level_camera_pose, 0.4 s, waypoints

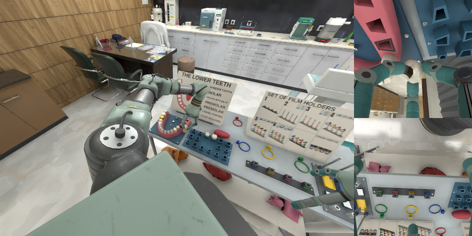R 404 392 59, 0 100 0, -58 0 82, 142, tips 0 -82 147, 71 41 147, -71 41 147. L 51 570 476, -36 86 -37, 92 25 -31, 24, tips 0 22 146, 17 -11 146, -15 -9 146. Base. Head 54 46. Camera 647, 0 72 69, 100 0 0
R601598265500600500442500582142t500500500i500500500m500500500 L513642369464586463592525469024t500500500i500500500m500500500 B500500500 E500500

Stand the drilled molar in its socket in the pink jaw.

L511642374448577463561564547009t500490496i487509493m510506495
